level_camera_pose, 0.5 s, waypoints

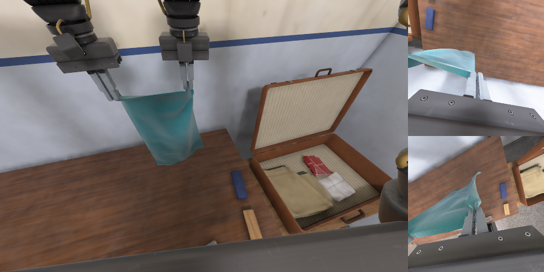R -47 200 377, -2 100 0, 100 2 7, 5. L -245 201 322, 2 100 0, -98 2 -22, 4. Base. Head -6 49. Camera 837, 0 75 66, 100 0 0
R488550344498600500600502507005 L439550330502600500402502478004 B500500500 E500500

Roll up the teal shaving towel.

R489550345500600500600500507001 L438550331500600500403500477001
